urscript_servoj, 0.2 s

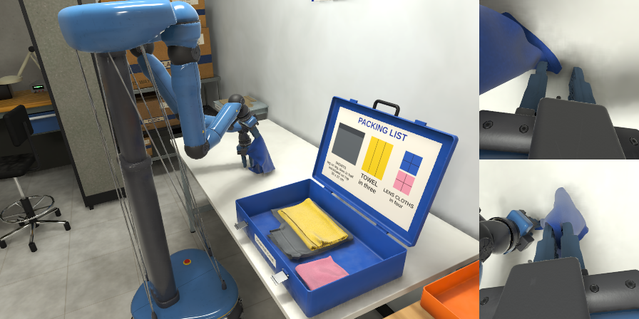R joints -22 -6 122 -7 -86 23, 469 -89 245, 50 6 -87, -2 -100 -8, 11. L joints -23 17 57 3 -70 -123, 495 31 21, 4 -7 -100, -58 81 -8, 30. Torso joints 837. Base. Camera -447 -1327 850, 49 76 -43, 82 -57 -7
servoj([-0.3853, -0.1102, 2.1209, -0.1296, -1.5015, 0.4048]) # right
rq_move(226) # right
servoj([-0.3967, 0.3050, 0.9863, 0.0488, -1.2255, -2.1405]) # left
rq_move(174) # left
set_torso([0.837])
set_base([0.000, 0.000, 0.0000])

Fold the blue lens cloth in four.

rq_move(239) # right
servoj([-0.4092, 0.3168, 0.9486, 0.0441, -1.2001, -2.1274]) # left
set_base([0.000, 0.000, 0.0002])
